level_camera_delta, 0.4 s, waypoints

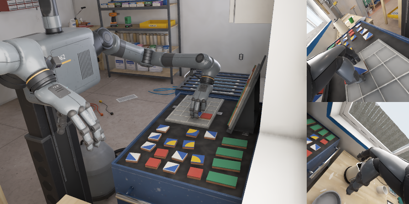R -204 326 545, 0 100 0, 90 0 -45, 96, tips 17 -13 122, 29 106 123, 6 107 125, -18 107 121. L 160 569 1078, -7 100 -1, 45 4 89, 47, tips 17 -14 124, 26 -78 125, 6 -78 125, -14 -42 57. Base. Camera 597, -3 42 91, 100 7 0

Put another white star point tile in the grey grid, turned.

R500500500t500500500 L500500500500500500507t500503500i501496500m500496500r500502509 B500500500
